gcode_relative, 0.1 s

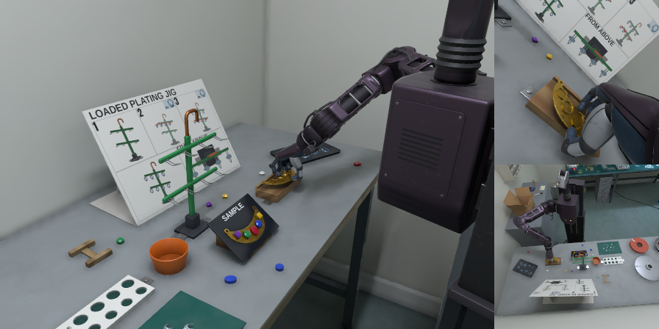R 472 -82 40, 0 0 -100, 96 29 0, 19, tips 14 17 90, 14 61 92, 5 37 56, -9 35 50, -18 34 45. Base. Camera -209 669 548, 68 -60 -42, -66 -75 0

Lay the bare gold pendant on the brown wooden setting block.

G91 G1 X-0.2 Y0.2 Z-0.8 A0.1 B0.1 C0.2 S4.5
